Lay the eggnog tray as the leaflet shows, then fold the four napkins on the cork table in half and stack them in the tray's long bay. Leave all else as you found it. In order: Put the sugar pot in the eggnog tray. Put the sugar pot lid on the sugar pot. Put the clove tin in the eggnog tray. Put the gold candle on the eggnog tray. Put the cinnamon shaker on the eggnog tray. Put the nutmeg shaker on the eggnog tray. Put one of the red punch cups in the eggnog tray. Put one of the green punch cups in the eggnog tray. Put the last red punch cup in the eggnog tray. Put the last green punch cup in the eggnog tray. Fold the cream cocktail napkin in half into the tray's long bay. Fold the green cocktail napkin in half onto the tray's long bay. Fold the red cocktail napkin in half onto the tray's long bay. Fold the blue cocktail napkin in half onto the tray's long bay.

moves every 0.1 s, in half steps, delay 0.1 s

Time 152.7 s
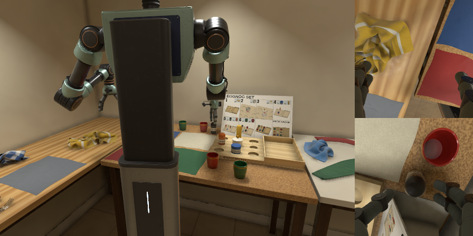C516 R560603592500600499499501600062t500460646i512539647m488539647e549538514 L398570562501600500599500490126t500575645i512426647m488426647e372540492

R500532500
R500526500
R500518498
R499512498
R499506498
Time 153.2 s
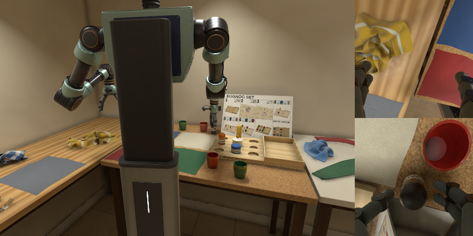C516 R560610593500600499499501600062t500460646i512539647m488539647e549537515 L398570562501600500599499490126t500575645i512426647m488426647e372540492

R500500498
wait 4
R501498496
hold
hold
hold
Rt500505500i500495500m500495500
hold
Rt500505500i500495500m500495500
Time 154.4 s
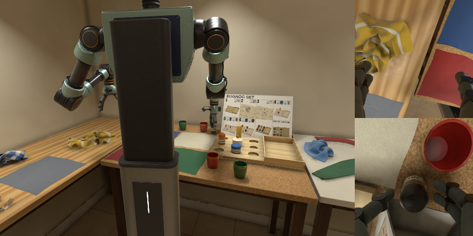C516 R560611593500600499499501600058t500462646i512537647m488537647e549537515 L398570562501600500599499490126t500575645i512426647m488426647e372540492

Rt500505500i500495500m500495500
Rt500505500i500495500m500495500
Rt500505500i500494500m500495500
Rt500505500i500494500m500495500
Rt500505500i500494500m500495500
